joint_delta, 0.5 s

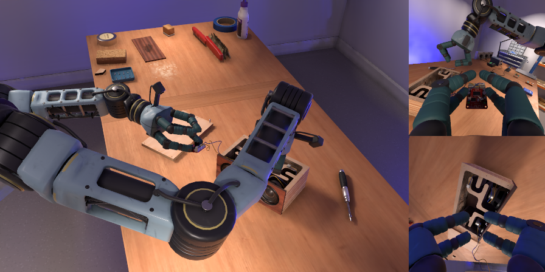R joints 23 73 -14 86 -96 79 -11, 505 -490 136, 33 17 -93, -92 -16 -36, 19, tips 19 -18 109, 19 18 109, -19 17 109, -19 -17 109. L joints 46 -13 -63 60 -67 36 -155, 420 -326 184, -8 -99 -7, -97 6 23, 4, tips 19 11 129, 19 -9 129, -19 -23 132, -19 22 132. Torso joints 737. Camera -202 -676 779, 68 35 -64, 47 -88 2

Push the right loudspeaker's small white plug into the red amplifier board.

R831306299237208676574499t500501500i500500500m500500500r500500500 L500500500501500500500501t500500500i500499500m500514496r500486496
